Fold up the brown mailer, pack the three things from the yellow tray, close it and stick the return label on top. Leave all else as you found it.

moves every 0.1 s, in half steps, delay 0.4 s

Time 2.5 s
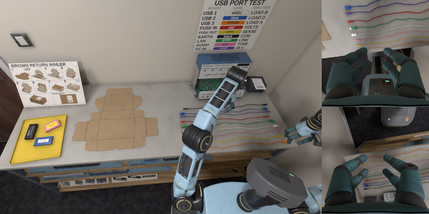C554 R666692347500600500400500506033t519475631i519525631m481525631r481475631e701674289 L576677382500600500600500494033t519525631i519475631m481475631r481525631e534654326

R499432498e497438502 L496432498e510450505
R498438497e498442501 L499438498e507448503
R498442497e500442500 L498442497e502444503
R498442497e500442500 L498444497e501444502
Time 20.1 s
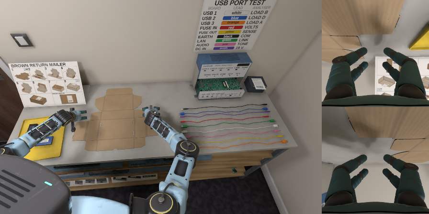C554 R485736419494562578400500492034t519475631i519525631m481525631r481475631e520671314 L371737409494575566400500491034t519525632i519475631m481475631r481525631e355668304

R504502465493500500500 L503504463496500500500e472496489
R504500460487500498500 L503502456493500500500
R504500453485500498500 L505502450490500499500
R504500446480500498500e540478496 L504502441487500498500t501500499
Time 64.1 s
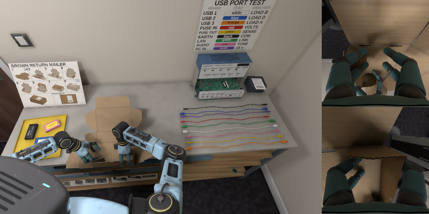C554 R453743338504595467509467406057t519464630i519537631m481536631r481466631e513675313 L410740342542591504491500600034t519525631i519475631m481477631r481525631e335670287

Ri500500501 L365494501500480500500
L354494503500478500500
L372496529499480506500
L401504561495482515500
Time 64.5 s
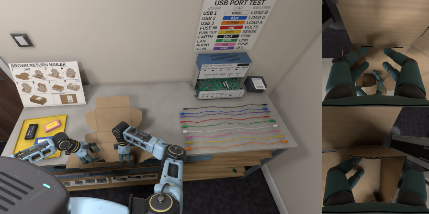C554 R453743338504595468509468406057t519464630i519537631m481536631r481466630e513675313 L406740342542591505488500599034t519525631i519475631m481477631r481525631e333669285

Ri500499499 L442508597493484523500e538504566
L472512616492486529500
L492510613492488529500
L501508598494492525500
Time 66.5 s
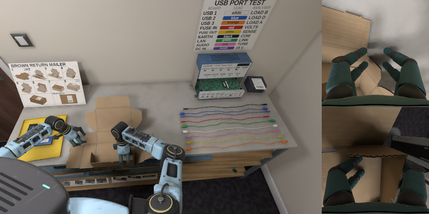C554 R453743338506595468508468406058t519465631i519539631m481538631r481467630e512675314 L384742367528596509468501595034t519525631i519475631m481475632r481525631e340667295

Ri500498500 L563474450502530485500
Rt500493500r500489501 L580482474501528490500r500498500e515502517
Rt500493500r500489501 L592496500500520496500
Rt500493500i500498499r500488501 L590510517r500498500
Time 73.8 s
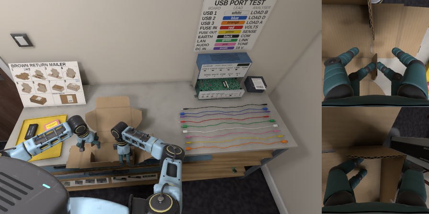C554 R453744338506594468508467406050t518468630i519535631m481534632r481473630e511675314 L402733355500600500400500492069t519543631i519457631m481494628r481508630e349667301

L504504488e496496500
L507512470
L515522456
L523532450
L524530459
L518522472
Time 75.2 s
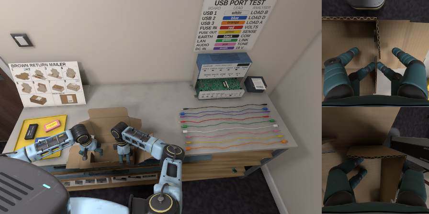C554 R453744338506594468508467406051t518468630i519535631m481535631r481472630e511675314 L406738346500600500400500492069t519543631i519457631m481495628r481509630e348670298

Lt500481498i500514498
Lt500481496i500513498m500514492
Lt500485496i500512498
Li500511498
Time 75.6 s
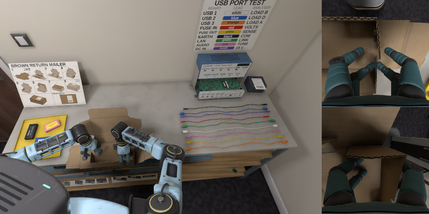C554 R453744338506594468508467406051t518468630i519535631m481535631r481472630e511675314 L406738346500600500400500492034t519522632i519472631m481495628r481509630e348670298

Li500511498
hold
Lt500497499i500511497m500508496
Lt499495499i500511497m500513494
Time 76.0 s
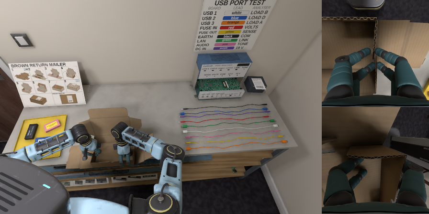C554 R453744338506594468508467406051t518468630i519535631m481535631r481472630e511675314 L406738346500600500400500492003t519504628i519484629m481495628r481509630e348670298

Lt499492498m500514492
Lt499490497
Ri500499500 L502502499t500488495
Ri500500501r500493501 L502506499t501487493
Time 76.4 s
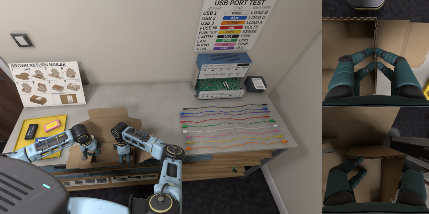C554 R453744338506594468508467406051t518468630i519535631m481535631r481472630e511675314 L406738346500600500400500492000t519504629i519489629m481495628r481509630e348670298

R504502491497502502500i500501500m500501500r500492501 L502508499
R505486485496502505500
R505462478r500491501
R507436472496502505500t501498501r500493501
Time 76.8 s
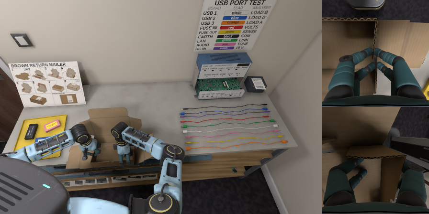C554 R453744338506594468508467406050t518468630i519535631m481535631r481473630e511675314 L406738346500600500400500492000t518502629i519488630m481495628r481509630e348670298

R503406475r500498500
R503380482t501500500e529462517
R506364494500508500500t500501500e526452524
R510360505499522498500e533436527
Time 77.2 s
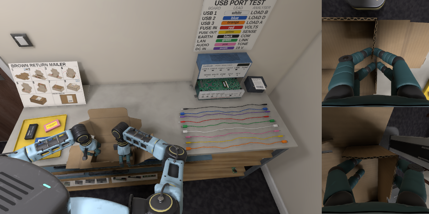C554 R453739335504594467508466406055t518464631i519536631m481535631r481464631e515675313 L406738346500600500400500492000t519501629i519487630m481495628r481509630e348670298

R522382517501548497500e542444514
R534416528501574497500e554456500
R544448537502596496500e562476483
R549468542502608496500
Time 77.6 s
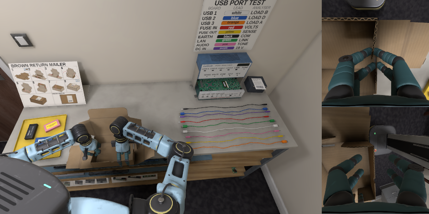C554 R454722333502594467506467406055t519464631i519536631m481536631r481464631e519671315 L406738346500600500400500492000t519501629i519487630m481495628r481509630e348670298

R551478544502612496500
R549482542504612495500
R548482543504612495500
R548482543505610497500
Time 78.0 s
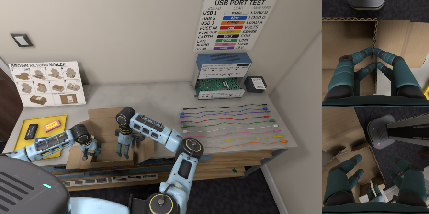C554 R459709339489595471462469413055t519465631i519536631m481536631r481464631e530663314 L406738346500600500400500492000t519501629i519487630m481495628r481509630e348670298

R544484541505604497500
R538486535505592497500
R529490524503570498500
hold
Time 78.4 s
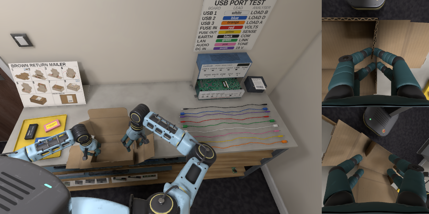C554 R467706346477596484417472451055t519465631i519536631m481536631r481464631e540662308 L406738346500600500400500492000t519501629i519487630m481495628r481509630e348670298

R506496506
hold
hold
hold
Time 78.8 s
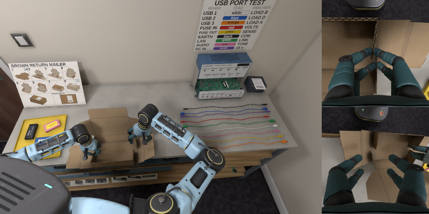C554 R472704351474597497404474490055t519465631i519536631m481536631r481464631e545660304 L406738346500600500400500492000t519501629i519487630m481495628r481509630e348670298

hold
hold
R501500497
hold
R503500498
R502500499
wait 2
R524510501500500507500t500506500i500494500m500494500r500506500
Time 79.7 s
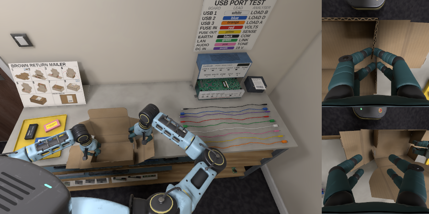C554 R472704351474597498404474492055t519465631i519536631m481536631r481464631e545660304 L406738346500600500400500492000t519501629i519487630m481495628r481509630e348670298

R554524504499500514500t500503500i500495500m500495500r500505500
R593540506497500525500t500512498i500481497m500481497r500519497
R621552510496500535500t500505500i500495500m500495500r500505500
R639560513496500540500t500505500i500495500m500496501r500504500
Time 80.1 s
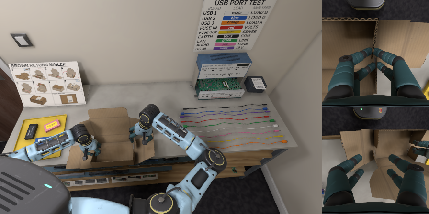C554 R473704351474597498404474492055t519465631i519536631m481535631r481464631e545660304 L406738346500600500400500492000t519501629i519487630m481495628r481509630e348670298

R642568514497502544500t500509498i500488497m500489497r500512497
R617584510497502542500t500501500i500500501m500500501r500501500
R580600507499502540500r500499501
R530604503499500536500r500494502
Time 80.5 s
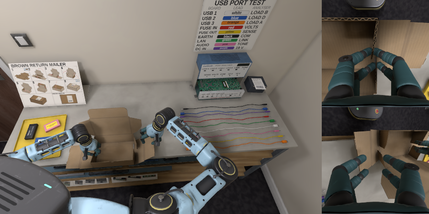C554 R486710352460592496409460492034t519474631i519524630m481524630r481476630e553659295 L406738346500600500400500492000t519501629i519487630m481495628r481509630e348670298

R486592497498500532500
R454552493499500522500
R434512491499500514500i500501500
R432478492
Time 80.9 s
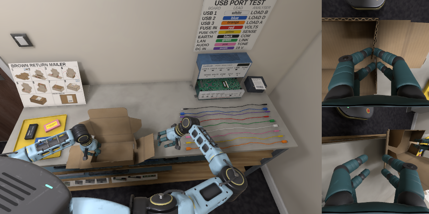C554 R504725354438578494422437493032t519476631i519523631m481523631r481477631e557661286 L406738346500600500400500492000t519501629i519487630m481495628r481509630e348670298

R434464491 L496508498
R435464493499500503500 L498514497
R429470492500500504500 L498522497
R422478492499500506500
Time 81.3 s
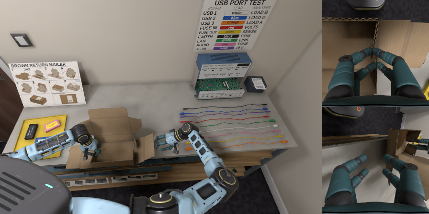C554 R497731354430571494429430494033t519475631i519525631m481524631r481475631e554666287 L406738346500600500400500492000t519501629i519487630m481495628r481509630e348670298

R418484492500500504500 L497520499m500507497
R414490494500500504500 Lm500511495
R416498493 Lm500513493
R418510492e475518520 Lm500514492
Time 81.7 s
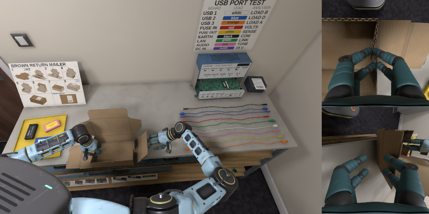C554 R486726352429570494430428494033t519475631i519525631m481524631r481475631e553667288 L406739346500600500400500492000t518499628i519486631m481496627r481509630e348670298

R425520492
R436522495500500496500m500501500
R446520496500500488500
R457520496502500466500i500501500
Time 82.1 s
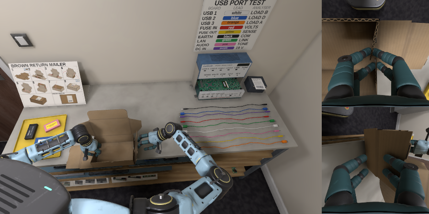C554 R474725351427569494432427494033t519475631i519525631m481524631r481475631e550670290 L406739346501600500400501492000t518499627i519485631m481495628r481509630e348670298

R465520496506500440500
R470522493507500420500i500502500
R476524491509500412500i500501500m500502501
R483530487509502415500
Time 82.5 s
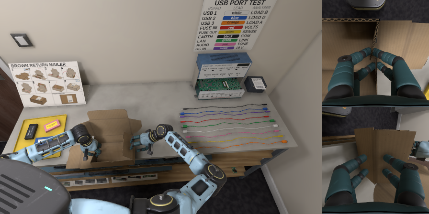C554 R464728351429571494430429494033t519475631i519524631m481524631r481475631e546672293 L407739346500600500400500492000t518499627i519485631m481495627r481509630e348670298

R490538483509502424500
R494548475507500442500
R500554469504500457500
R503558467503500470500i500499501
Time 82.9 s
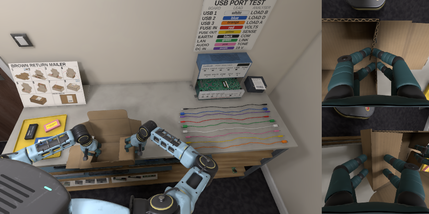C554 R460732349467594496406467492034t519475631i519525631m481526631r481475631e537671304 L406739346501600500400501492000t518498627i519485631m481495627r481509630e348670298

R506556468503500477500i500498501m500498500
R508544474501500483500i500496500
Rm500496500
Ri500493499m500494499
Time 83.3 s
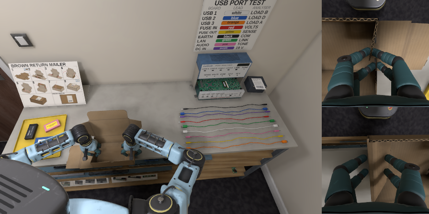C554 R460739345493600499401493491036t519475631i519528631m481528632r481475631e529673308 L406739346501600499400501492000t518497626i519484631m481495627r481509630e348670298

Ri500492499m500493499
Rt500503500i500493499r500505499
Rt500506499i500490498m500490498r500510498
R512512497499500498500
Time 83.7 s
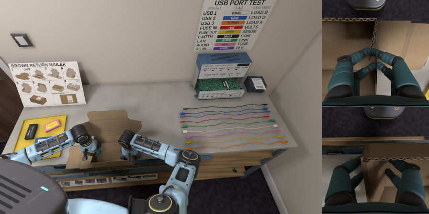C554 R459743343498600501400499491038t519475631i519530632m481530632r481475631e527675308 L406739346501600499400501492000t518497626i519484631m481495627r481509630e348670298

R515512498498500501500t500504499r500508498
R517512497498500504500t500504499i500488498m500488498r500508498
R520512497498498504500t500504499i500486497m500486497r500509497
R522512498499498506500t500505498i500484496m500484496r500509497
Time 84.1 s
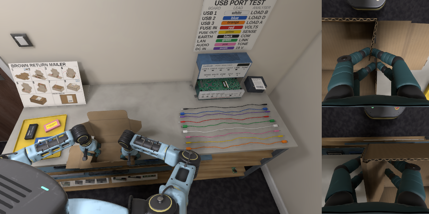C554 R459743343498600501400499492035t519477631i519529631m481529631r481478631e527675308 L406739346501600499400501492000t518497626i519484631m481495627r481509630e348670298

R522510498499498506500i500482496m500482496r500510497
R523510500497500507500t500505499i500481495m500481495r500511497
R523510500497500507500t500505499i500479495m500479495r500511497
R521510499499500506500i500478494m500478494r500512496
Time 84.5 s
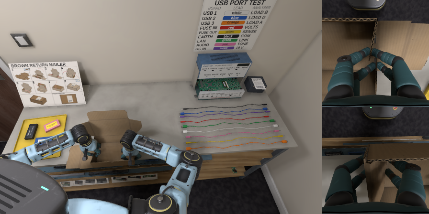C554 R460744342495600500400495492034t519479630i519530631m481529631r481479630e529675307 L406739346501600500400501492000t518497626i519484631m481495627r481509630e348670298

R516510499t500506498i500477493m500477493r500513495
R513510499i500475492m500476492r500514495
Rt500506498i500474492m500474492r500514495
R512510500t500507498i500473491m500473491r500515495
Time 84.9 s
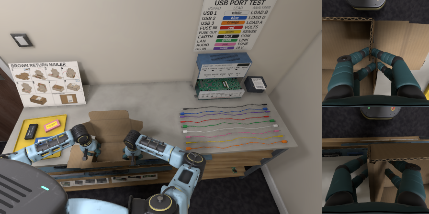C554 R462744342490600500401490492031t519481629i519529631m481529631r481481630e532674305 L406739346501600500400501492000t518497626i519484631m481496627r481509630e348670298

R512512500i500472490m500472490r500516494
Rt500508498i500471490m500471490r500517494
Rt500509497i500470489m500470489r500518493
Ri500469488m500469488r500519493
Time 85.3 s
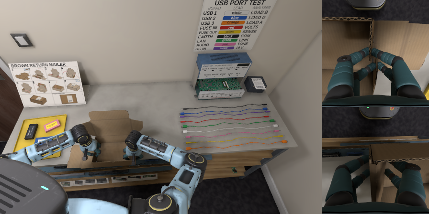C554 R462744342489599500401489492030t519482629i519528631m481528631r481482629e533674305 L406739346501600500400501492000t518497626i519484631m481496627r481509630e348670298

Rt500510496i500468487m500469487r500520492
Rt499511496i500467486m500468486r500521491
Ri500466486m500467486r500522491
Rt500512496i500465485m500466485r500523490
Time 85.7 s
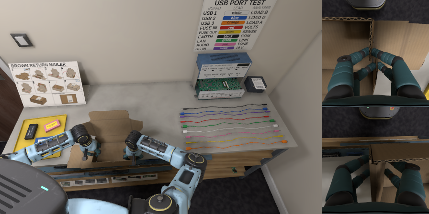C554 R462744343489599500401490492028t519483629i519527631m481527631r481483629e533674305 L406739346501600500400501492000t518497626i519484631m481496627r481509630e348670298

Ri500464484m500465484r500524490
R511508498t500513495i500463483m500464483r500525489
Rt500514495i500462482m500463482r500526488
Ri500462481m500462481r500527487
Rt500515494i500461480m500461480r500528486
Rt500516493i500460479m500460479r500529485
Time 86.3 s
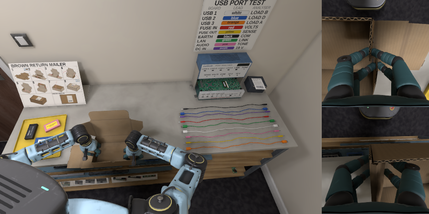C554 R462744343490599500401490492027t519483628i519526631m481526631r481483629e533674305 L406739346501600500400501492000t518497626i519484631m481496627r481509630e348670298

hold
Rt500517493i500459478m500460478r500530485
Ri500458477m500459477r500531484
R511506498
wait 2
R511506495497500499500t500510497i500474491m500475491r500518493 L501512497t500507504i500504499m500496503r500498500
R513508494497502499500t500501500i500498500m500498500r500502500 L502512496t500504503i500509497m500501501r500493498
Rt500498500i500502500m500502500r500498500 Lt500500501i500514495m500506498r500489495
R509508495t500498500m500501500r500498500 L504504495t500495497i500509497r500490496
L502504492t500493496i500506498m500509496r500492497
